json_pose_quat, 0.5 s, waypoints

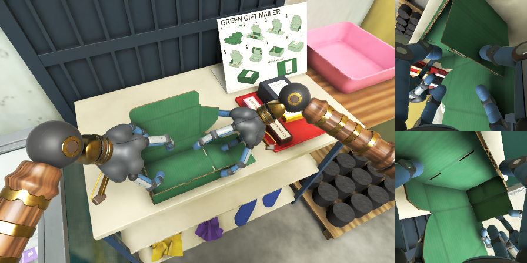R 705 -117 904, 28 72 -63, -11 68 73, 161, tips 0 -90 179, 90 0 179, 0 91 179, -91 0 179. L 724 77 981, 16 -56 -81, 27 82 -51, 89, tips 0 54 178, 54 0 179, 0 -54 179, -54 0 179. Base. Camera 362 152 1530, 53 -32 -78, -53 -85 0
{"right": {"position": [0.705, -0.117, 0.904], "rotation": [0.152, 0.009, 0.903, 0.401], "gripper": 0.161, "thumb": [0.000, -0.090, 0.179], "index": [0.090, 0.000, 0.179], "middle": [0.000, 0.091, 0.179], "ring": [-0.091, 0.000, 0.179]}, "left": {"position": [0.724, 0.077, 0.981], "rotation": [0.117, 0.105, 0.946, -0.282], "gripper": 0.089, "thumb": [0.000, 0.054, 0.178], "index": [0.054, 0.000, 0.179], "middle": [0.000, -0.054, 0.179], "ring": [-0.054, 0.000, 0.179]}, "base": [0.000, 0.000, 0.000]}

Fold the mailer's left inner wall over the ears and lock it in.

{"right": {"position": [0.705, -0.117, 0.897], "rotation": [0.148, 0.011, 0.901, 0.407], "gripper": 0.181, "thumb": [0.000, -0.110, 0.174], "index": [0.088, -0.001, 0.179], "ring": [-0.090, 0.000, 0.179]}, "left": {"position": [0.731, 0.118, 0.987], "rotation": [0.126, 0.087, 0.958, -0.243], "gripper": 0.077, "thumb": [0.000, 0.055, 0.178], "index": [0.041, 0.000, 0.179], "middle": [0.000, -0.040, 0.179], "ring": [-0.040, 0.000, 0.179]}}
